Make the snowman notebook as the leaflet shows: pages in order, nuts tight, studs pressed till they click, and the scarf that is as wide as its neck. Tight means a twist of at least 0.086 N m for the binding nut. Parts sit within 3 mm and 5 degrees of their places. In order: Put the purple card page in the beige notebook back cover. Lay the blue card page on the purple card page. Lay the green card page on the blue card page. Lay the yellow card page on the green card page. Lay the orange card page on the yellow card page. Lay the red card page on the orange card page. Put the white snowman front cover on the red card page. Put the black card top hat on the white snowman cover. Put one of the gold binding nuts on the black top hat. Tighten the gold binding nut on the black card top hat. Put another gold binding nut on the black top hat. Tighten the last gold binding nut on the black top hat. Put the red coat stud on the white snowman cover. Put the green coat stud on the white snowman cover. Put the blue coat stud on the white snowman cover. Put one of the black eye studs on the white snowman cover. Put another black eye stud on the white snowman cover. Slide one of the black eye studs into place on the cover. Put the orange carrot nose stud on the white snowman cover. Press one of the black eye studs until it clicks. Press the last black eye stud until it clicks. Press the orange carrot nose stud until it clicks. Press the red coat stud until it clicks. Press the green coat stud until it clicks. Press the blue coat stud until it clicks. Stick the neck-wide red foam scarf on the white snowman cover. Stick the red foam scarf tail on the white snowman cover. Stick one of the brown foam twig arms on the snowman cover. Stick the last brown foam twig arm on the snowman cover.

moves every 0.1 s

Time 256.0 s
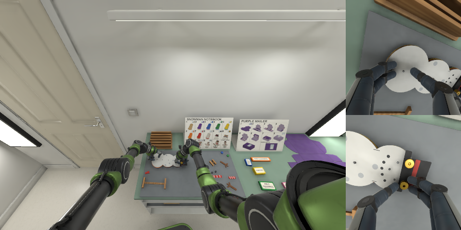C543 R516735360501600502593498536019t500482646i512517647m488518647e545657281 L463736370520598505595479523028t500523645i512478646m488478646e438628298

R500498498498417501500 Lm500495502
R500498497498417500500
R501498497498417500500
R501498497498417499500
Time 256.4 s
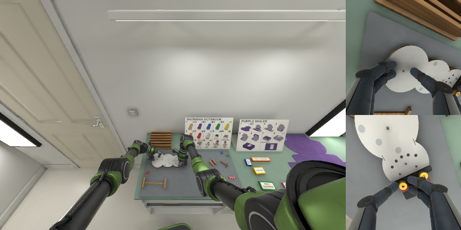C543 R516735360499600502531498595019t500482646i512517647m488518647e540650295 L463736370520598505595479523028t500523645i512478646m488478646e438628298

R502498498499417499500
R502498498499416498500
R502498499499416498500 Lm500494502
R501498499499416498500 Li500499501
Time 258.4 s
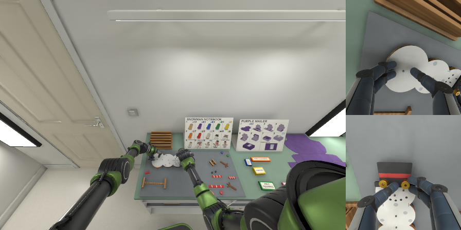C543 R516735361500600500506500400019t500481646i512517647m488518647e545661263 L463736370520598505595479523028t500523645i512478647m488478647e438628298

hold
R499499498
Rt500505500i500496500m500495500
Ri500495500m500494500
Rt500505500i500495500
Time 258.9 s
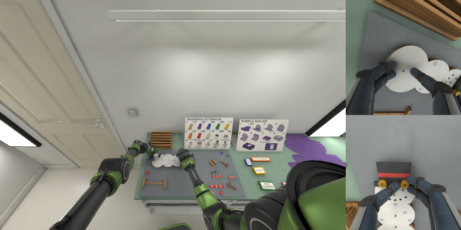C543 R516735360500600501506501400012t500485646i512515647m488514647e545661262 L463736370520598505595479523028t500523645i512478647m488478647e438628298

Rt500506500i500500499m500494500 Li500499500
Rt500502499i500498499m500497499
Rt500505497i500495498m500495497
R500500499t500507496i500492498m500494497
Rt500506498i500494499m500495498
R500499499500503500500t500505498
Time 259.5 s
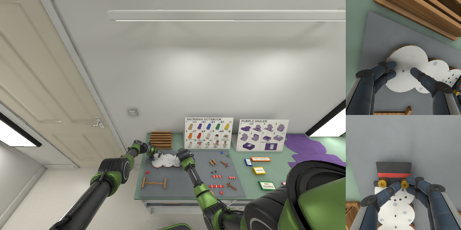C543 R516735360500600500506501400009t500487645i512514647m488513647e545661262 L463736370520598505595479523028t500523645i512478647m488478647e438628298

R501499499500519500500i500495498
R501499499499537500500
R501500499500555500500
R501500499500568499500t500507497
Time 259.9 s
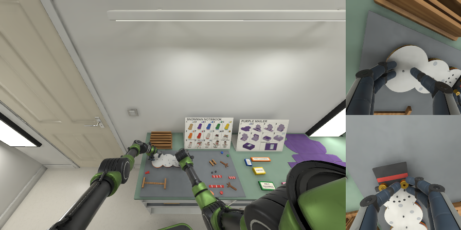C543 R516735360499600499476499403009t500486645i512513646m488512647e543661264 L463736370520598505595479523028t500523645i512478647m488478647e438628298

R501499500501577499500m500495498
R501499500501581499500t500508497i500495498
R501499500501583499500t500508497m500494498
R501499499500583498500i500494498m500495498
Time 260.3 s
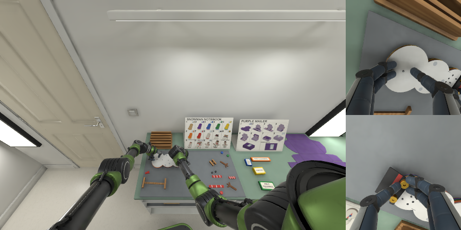C543 R516736360498600500412499452008t500487645i512513646m488511646e537658275 L463736370520598505595479523028t500523645i512478647m488478647e438628298

R500498499499584498500
R500498499499584499500 Li500500501
R499498499499584499500 Li500501500
R499498498499583500500
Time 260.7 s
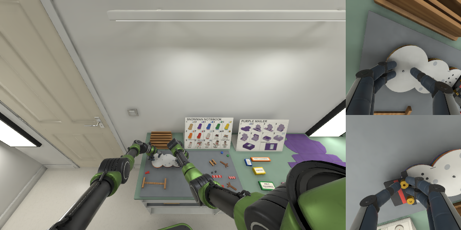C543 R516736360499600502408499539008t500487645i512513646m488511646e532651290 L463736370520598505595479523028t500523645i512478647m488478647e438628298

R498498498498583500500
R498498498498583501500
R498498498498583501500
R498499499499584501500
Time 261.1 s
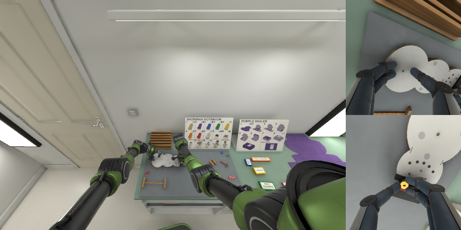C543 R516736359500600502472498596008t500487645i512513646m488511646e534647298 L463736370520598505595479523028t500523645i512478647m488478647e438628298

R498499499499584501500 Lm500495501
R498499499499584501500
R498498499499583502500
R498498499499583502500
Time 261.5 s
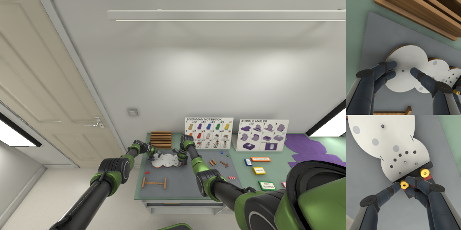C543 R516736360501600501557498582008t500487645i512513646m488511646e541651293 L463736370520598505595479523028t500523645i512479646m488477646e438628298

R498499499499583502500 Li500499500m500496502
R499499499500583501500
R499499499500583501500
R500499499500584501500
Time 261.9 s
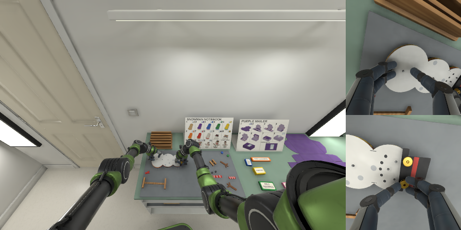C543 R515736360501600500600499507008t500487645i512513646m488511646e545657278 L463736370520598505595479523028t500523645i512478646m488478646e438628298

R500499499501581501500 Lm500496502
R501499499501576501500
R501499500502568500500t500507498i500495498m500497499
R500498501502550500500t500503499i500498499m500499499
